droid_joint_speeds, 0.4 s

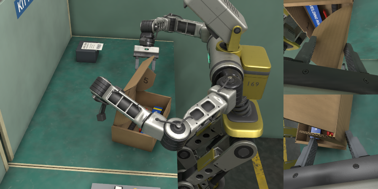R joints 77 40 -64 117 -82 74 -22, 378 -19 189, -1 60 -80, 100 8 6, 59. L joints 81 53 -67 84 120 -101 -85, 439 225 190, -27 -53 -80, 85 -52 6, 58. Torso joints 353. Base. Camera 285 1234 1028, 6 -79 -60, -99 -10 3

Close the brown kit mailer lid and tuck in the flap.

[-0.03, 0.03, -0.26, 0.50, -0.46, -0.12, 0.00, 0.47, -0.32, 0.47, 0.09, 0.68, -0.13, 0.35, -0.49, 0.48, 0.000, 0.000, 0.000, 0.000]
